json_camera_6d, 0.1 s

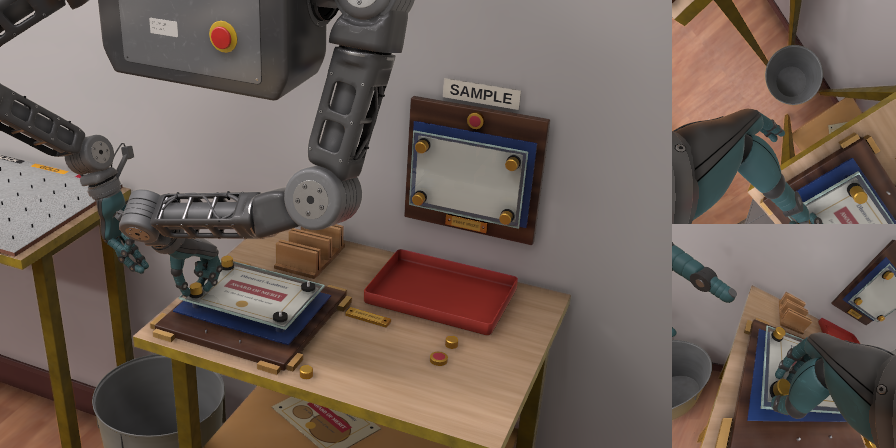R -271 120 1779, -2 88 48, 74 -31 60, 25, tips 15 26 124, 25 66 126, 4 66 125, -10 42 56. L -374 48 1865, 78 62 -8, 47 -66 -59, 96, tips 15 12 123, 24 -106 124, 6 -106 125, -10 -41 66. Base. Camera 1025, 1 -88 -47
{"right": {"position": [-0.271, 0.120, 1.779], "rotation": [-0.672, -0.362, 0.646, 0.740, -0.309, 0.597], "gripper": 0.025, "thumb": [0.015, 0.026, 0.124], "index": [0.025, 0.066, 0.126], "middle": [0.004, 0.066, 0.125], "ring": [-0.010, 0.042, 0.056]}, "left": {"position": [-0.374, 0.048, 1.865], "rotation": [0.422, -0.423, 0.802, 0.466, -0.657, -0.592], "gripper": 0.096, "thumb": [0.015, 0.012, 0.123], "index": [0.024, -0.106, 0.124], "middle": [0.006, -0.106, 0.125], "ring": [-0.010, -0.041, 0.066]}, "base": [0.000, 0.000, 0.000]}

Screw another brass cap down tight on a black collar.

{"right": {"position": [-0.270, 0.120, 1.778], "rotation": [-0.900, -0.220, 0.375, 0.435, -0.421, 0.796], "gripper": 0.031, "thumb": [0.015, 0.024, 0.124], "index": [0.025, 0.070, 0.126], "middle": [0.006, 0.070, 0.125], "ring": [-0.010, 0.040, 0.064]}, "left": {"position": [-0.373, 0.049, 1.864], "rotation": [0.422, -0.423, 0.802, 0.466, -0.658, -0.592], "gripper": 0.096, "thumb": [0.015, 0.012, 0.123], "index": [0.024, -0.106, 0.125], "middle": [0.006, -0.106, 0.125], "ring": [-0.010, -0.040, 0.065]}, "base": [0.000, 0.000, 0.000]}
